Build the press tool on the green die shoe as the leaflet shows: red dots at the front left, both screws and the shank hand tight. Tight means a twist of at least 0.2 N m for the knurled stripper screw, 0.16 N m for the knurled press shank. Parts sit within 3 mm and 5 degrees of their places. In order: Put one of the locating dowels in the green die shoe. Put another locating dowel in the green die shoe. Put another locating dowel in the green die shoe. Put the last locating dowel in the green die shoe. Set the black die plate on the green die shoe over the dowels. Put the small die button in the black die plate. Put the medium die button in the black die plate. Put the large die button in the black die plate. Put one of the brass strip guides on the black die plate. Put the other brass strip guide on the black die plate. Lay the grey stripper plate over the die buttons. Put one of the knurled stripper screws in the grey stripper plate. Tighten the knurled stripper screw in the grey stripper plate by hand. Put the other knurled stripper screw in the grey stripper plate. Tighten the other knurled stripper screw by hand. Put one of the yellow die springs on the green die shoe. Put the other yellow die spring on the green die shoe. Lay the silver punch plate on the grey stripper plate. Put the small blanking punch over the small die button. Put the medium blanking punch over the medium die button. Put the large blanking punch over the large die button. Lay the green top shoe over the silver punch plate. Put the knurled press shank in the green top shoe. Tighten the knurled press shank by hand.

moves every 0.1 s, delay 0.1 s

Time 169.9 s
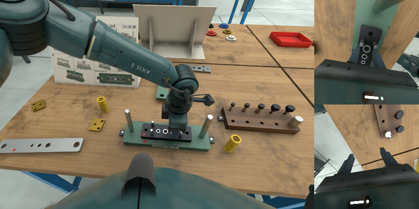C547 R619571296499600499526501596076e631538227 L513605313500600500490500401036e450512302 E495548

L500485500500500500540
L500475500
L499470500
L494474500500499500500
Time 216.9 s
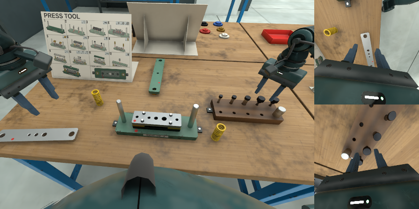C547 R604596346500600499438501578043e622536275 L424570314500600500460500408052e373510258 E495548

R500513501
R500515501
R500512501e500499500
R500507500
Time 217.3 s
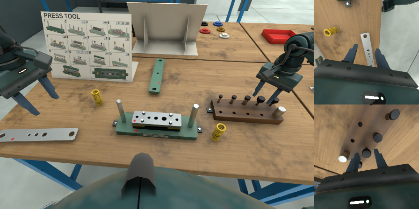C547 R604601346500600500438500578043e622537275 L424570314500600500460500408052e373510258 E495548

hold
hold
R500500500500500500460
R500500500500500500460
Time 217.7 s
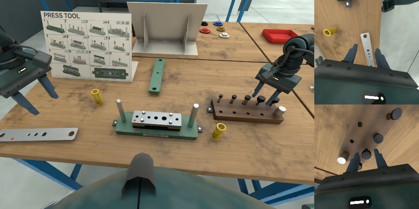C547 R604601346500600500438500578040e622537275 L424570314500600500460500408052e373510258 E495548

R500500500500500500460
hold
hold
hold
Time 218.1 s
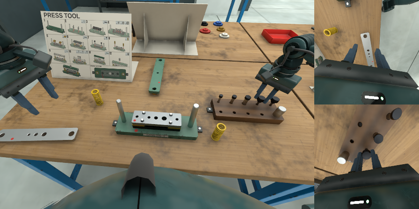C547 R604601346500600500438500578024e622537275 L424570314500600500460500408052e373510258 E495548

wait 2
R500493500
R500484500
R500473500
R499465499
